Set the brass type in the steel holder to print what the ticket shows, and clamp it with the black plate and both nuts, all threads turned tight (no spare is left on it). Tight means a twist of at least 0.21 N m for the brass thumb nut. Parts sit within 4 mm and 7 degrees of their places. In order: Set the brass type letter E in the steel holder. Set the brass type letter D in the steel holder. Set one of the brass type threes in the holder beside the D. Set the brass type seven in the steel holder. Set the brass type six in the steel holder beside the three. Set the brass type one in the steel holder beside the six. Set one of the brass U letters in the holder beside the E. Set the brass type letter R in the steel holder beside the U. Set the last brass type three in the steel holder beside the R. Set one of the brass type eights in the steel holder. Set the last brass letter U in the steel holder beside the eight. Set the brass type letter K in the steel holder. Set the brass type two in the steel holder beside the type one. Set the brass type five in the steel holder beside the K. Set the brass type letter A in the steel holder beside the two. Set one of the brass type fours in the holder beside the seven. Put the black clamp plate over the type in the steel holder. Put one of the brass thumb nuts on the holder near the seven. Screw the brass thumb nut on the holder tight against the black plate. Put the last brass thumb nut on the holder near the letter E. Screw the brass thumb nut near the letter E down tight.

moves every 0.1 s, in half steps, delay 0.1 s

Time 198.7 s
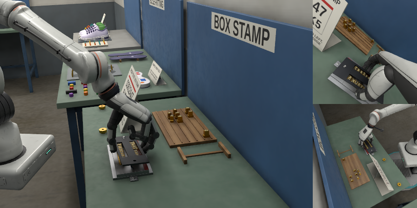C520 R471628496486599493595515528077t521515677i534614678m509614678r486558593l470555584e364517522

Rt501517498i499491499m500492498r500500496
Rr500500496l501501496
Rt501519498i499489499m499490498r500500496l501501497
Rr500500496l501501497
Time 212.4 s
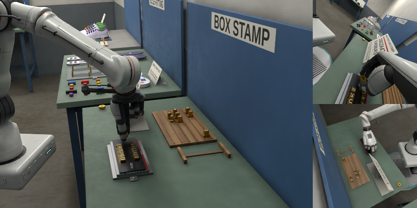C520 R464626518500600503493497600020t521543676i533584678m509585678r486560580l469560572e383523515

R500506500500538500500
R498500500500560500500
R498500500500578498500
R498500500498586498500
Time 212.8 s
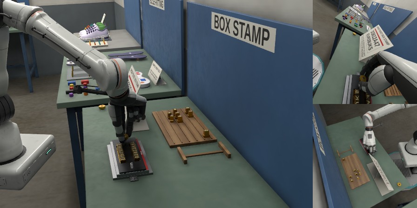C520 R465628518500600504535497594020t521543676i533584678m509585677r486560580l469560572e373519518

R498498500498584498500
R498498500498578496500
R498500500498570496500
R498500500498554496500
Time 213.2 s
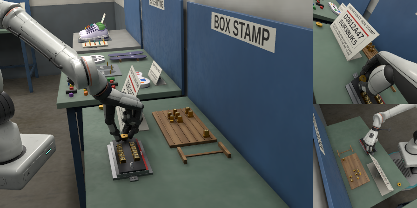C520 R465628518502600503582497558020t521543676i533584678m509585677r486560580l469560572e355516525

R498500500498536498500t501507499i500497499m499497499r500501500
R500500500498516498500t500502500i500499500m500499500
Rt500499500i500501500m500501500r500499500
Rt500499500i500502500r500499500
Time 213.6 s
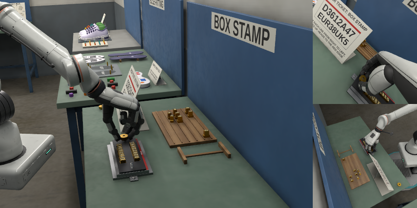C520 R465628518503600502590497544021t521542677i534584678m509585678r486561580l469560572e350516527

R500500500500500500500t500498500i500502500m500502500
Rt500498500i500503500m500503500
Rt500498500
Rm500502500l500500501
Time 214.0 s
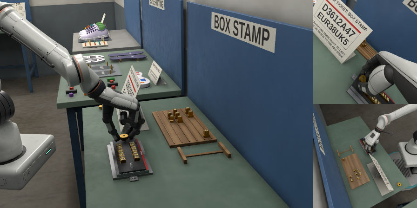C520 R465628518503600502590497543028t521539677i534588678m509589678r486559580l469560572e350516527

Rt501501500i500504500m500503500r500497504l500500504
Rt501502500r500498509l501497507
Rr500499507l501496508
R500498500t500501500r500500504l501497506
R502496502r500500503l501499504
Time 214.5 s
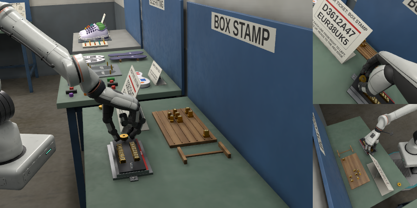C520 R465628518503600502590497544030t521541677i534592678m509591678r486557587l469557579e350516527

R502494504r500500503
R502494502r500500503
Rt500503499r500500502
hold
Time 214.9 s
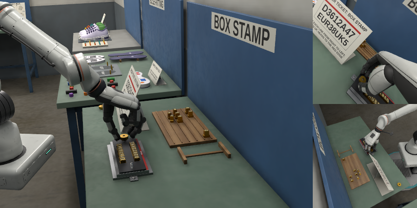C520 R465627518503600502590497544031t521539677i534592678m509591678r486557591l470556583e350516527

Rt501504499
Rt501505499
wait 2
R501498524t501506499
R507498544
R523498543t502508499
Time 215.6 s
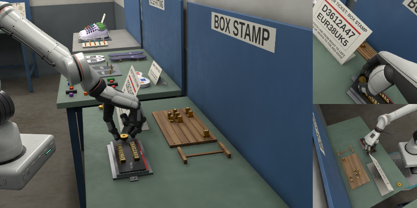C520 R465627521503600502590497544033t521537677i534592678m509591678r486557592l470556583e349516527

R541498525t500509498
R548500500
R543500477t498503499
R521500461t499498501r500500501
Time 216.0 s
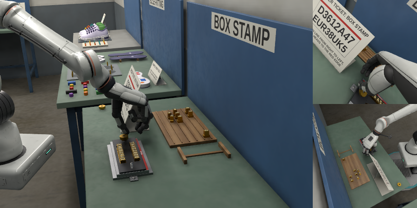C520 R473627525502600501590497543025t523546676i534592678m509591678r486557592l470556583e355516526

R501498454t499496501l500500501
R477498459t500496501r500500502
R459500473t499492501
R450500498t500491502
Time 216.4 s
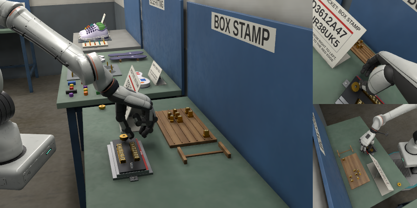C520 R473627516503600502590496544022t520548675i534592678m509591678r486557593l469556584e356516525

R451502522t502489502
R469504543t506491502
R492504552t508497501
R519502545t507502500
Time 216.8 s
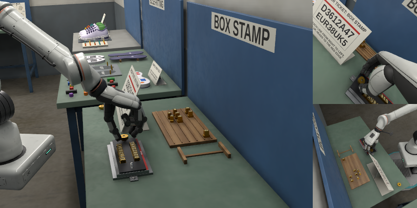C520 R466627521503600502590496544037t519534677i534592678m509591678r486557594l469556584e349516527

R539498529t504506500
R544500501t501506499
R541500477t499506499
R521498459t496504499
